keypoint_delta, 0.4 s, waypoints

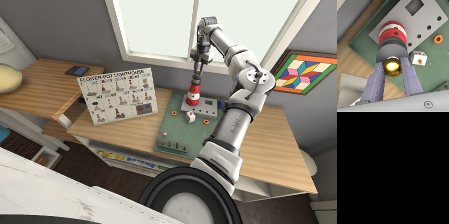R 169 416 631, 0 100 0, 71 0 -71, 25. Base. Camera 697, 0 78 63, 100 0 0

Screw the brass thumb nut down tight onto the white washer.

R500499500533500490466501513 B500500500
